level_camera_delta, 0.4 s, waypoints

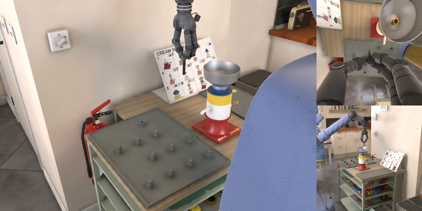R 96 461 1204, 0 100 -3, 57 -3 -82, 9, tips 0 -16 176, 15 16 178, -15 15 178. Base. Camera 849, -1 51 86, 100 3 0

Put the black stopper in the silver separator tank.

R626438477499500499491t500527486i500479490m500477490 B500500500
